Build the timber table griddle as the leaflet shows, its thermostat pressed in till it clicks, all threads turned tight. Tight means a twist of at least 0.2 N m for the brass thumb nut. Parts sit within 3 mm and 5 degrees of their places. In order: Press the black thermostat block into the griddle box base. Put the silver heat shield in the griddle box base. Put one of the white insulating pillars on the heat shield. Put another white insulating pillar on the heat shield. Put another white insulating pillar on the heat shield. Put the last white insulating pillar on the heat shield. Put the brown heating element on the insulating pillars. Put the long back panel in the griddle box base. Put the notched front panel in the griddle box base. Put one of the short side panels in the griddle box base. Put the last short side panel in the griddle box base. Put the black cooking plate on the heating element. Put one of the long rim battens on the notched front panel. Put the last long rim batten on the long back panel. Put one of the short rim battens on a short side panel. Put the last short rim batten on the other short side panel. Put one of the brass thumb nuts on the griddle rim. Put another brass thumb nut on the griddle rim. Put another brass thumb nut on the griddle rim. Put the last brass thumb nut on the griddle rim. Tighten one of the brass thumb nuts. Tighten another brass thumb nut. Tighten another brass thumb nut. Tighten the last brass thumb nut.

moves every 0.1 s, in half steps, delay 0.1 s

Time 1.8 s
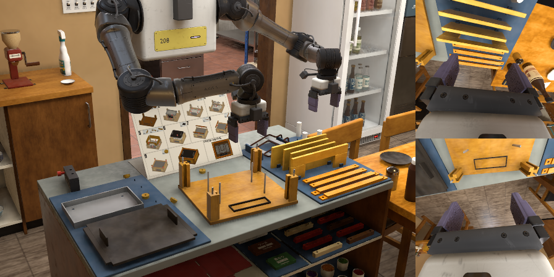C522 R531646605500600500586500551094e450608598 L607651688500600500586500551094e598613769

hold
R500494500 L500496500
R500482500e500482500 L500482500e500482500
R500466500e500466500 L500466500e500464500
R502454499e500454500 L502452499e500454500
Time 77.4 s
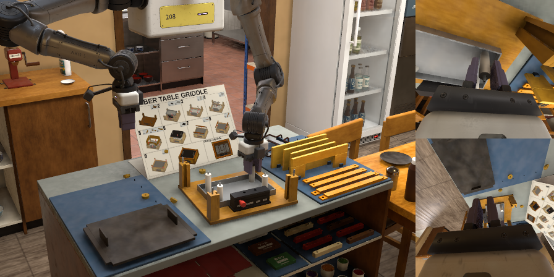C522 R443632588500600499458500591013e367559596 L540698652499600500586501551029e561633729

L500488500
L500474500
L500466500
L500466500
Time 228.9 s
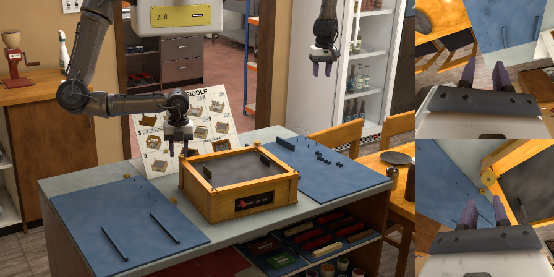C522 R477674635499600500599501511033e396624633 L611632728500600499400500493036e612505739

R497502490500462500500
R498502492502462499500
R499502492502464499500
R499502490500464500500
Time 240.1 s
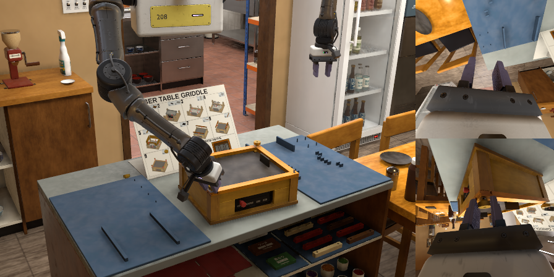C522 R505680590527582550413499549023e433602607 L611632728500600499400500493036e612505739

hold
hold
hold
R500492500
R500480500
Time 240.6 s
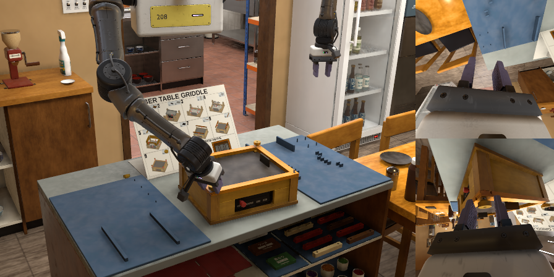C522 R505680590527582550413499549036e433602607 L611632728500600499400500493036e612505739

R498470501499502503500
R495466504499504503500
R487466513500508506500
R478470522502514512497
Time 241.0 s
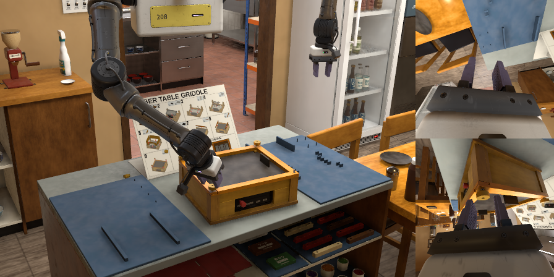C522 R504675590527583549413499550036e429600605 L612632728500600499400500493036e612505739

R466480532503522516500
R458490541502528518500
R453500544500532521500e441490494
R453508544501532523500e447490498
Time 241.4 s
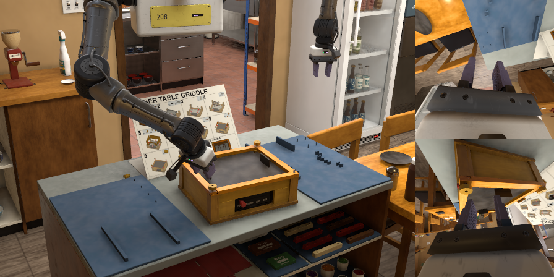C522 R498670597525586545423489562036e416598602 L611632728500600499400500493036e612505739

R455512542502532520500e453496503
R455516544502534520500
R454518546500534521500
R454518546500532521500
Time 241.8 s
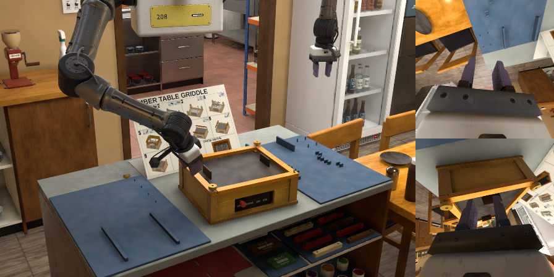C522 R488673606522589540443478579033e406597603 L611632728500600499400500493036e612505739

R453518544500534519500
R453518543500534519500
R453518544497534518500
R455518544497534518500
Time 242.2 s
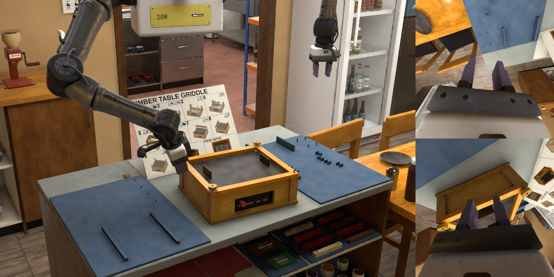C522 R478676615518592535468472590033e397598605 L611632728500600499400500493036e612505739

R453518544499536517500
R455518544499536515500
R453520544497536516500
R453520544497536516500e466510524
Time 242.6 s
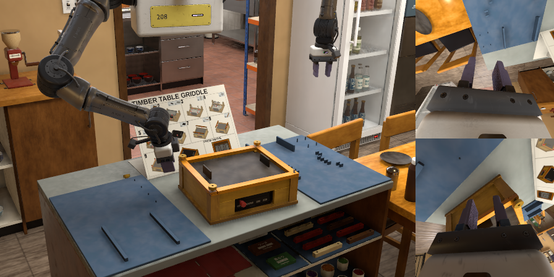C522 R468680625515595529495472596033e388600610 L611632728500600499400500493036e612505739

R453518544497536516500
R453518543496536514500
R453518544496536514500
R453518544496536514500
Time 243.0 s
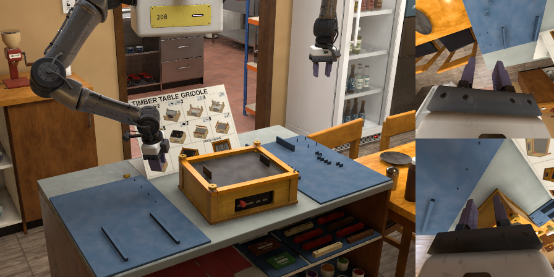C522 R458684634511597522524476594033e381603616 L612632728500600499400500493036e612505739

R455518544495536512500
R453518544495536512500
R453518544495536510500
R453518543493538511500
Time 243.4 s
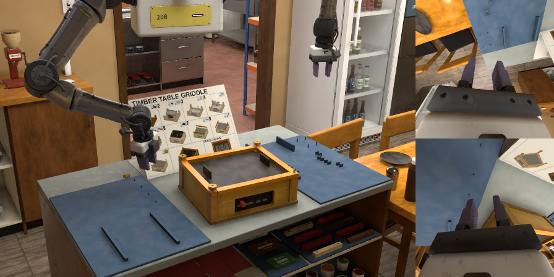C522 R449688644507598517550482585033e373606625 L611632728500600499400500493036e612505739

R453520544493538511500
R453520544493536511500
R453520544492536509500
R453520544492538507500
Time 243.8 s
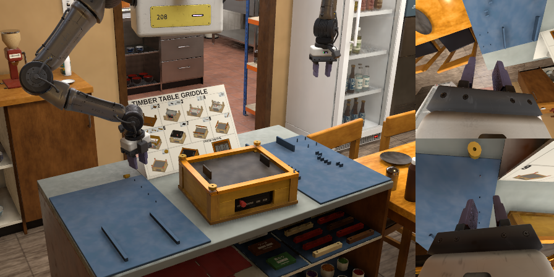C522 R439692653503599510572491568033e366609635 L612632728500600499400500493036e612505739

R455524544492536507500e476504543
R458526541494534506500
R468526531495526504500
R477524520497516503500
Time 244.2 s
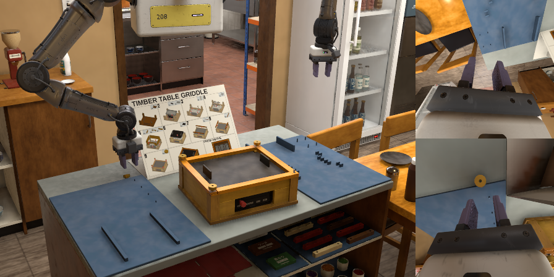C522 R429697662500600504588498547033e360610645 L611632728500600499400500493036e612505739

R488516508497508503500
R499506503498504501500
hold
hold
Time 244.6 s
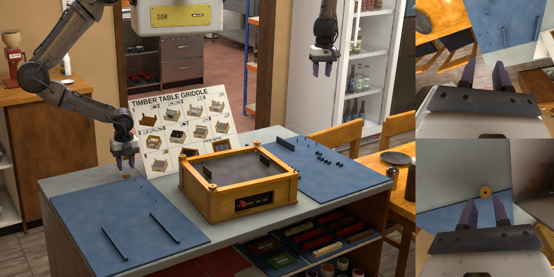C522 R426701665499600502592500539033e359611649 L612632728500600499400500493036e612505739

hold
R502506499502494499500
R502516499502488499500
R502528499501488497500
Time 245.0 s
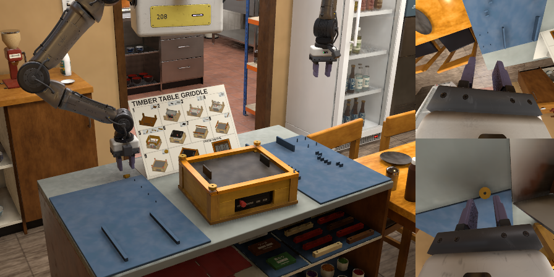C522 R426701665499600503591500542033e359611649 L611632728500600499400500493036e612505739

R503536501501490497500
R501536502500494500500
R501530502
R501518502
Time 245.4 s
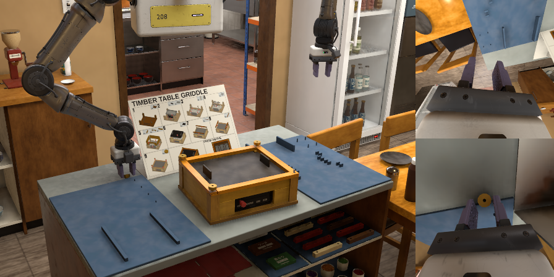C522 R427709665500600503588499548033e363614649 L612632728500600499400500493036e612505739

hold
hold
R500500500500500500467
hold
hold
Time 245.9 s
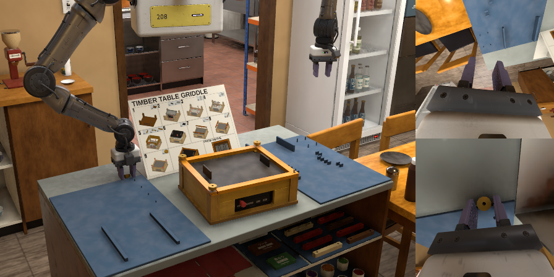C522 R427710665499600503588499547033e363615649 L612632728500600499400500493036e612505739

hold
hold
hold
hold
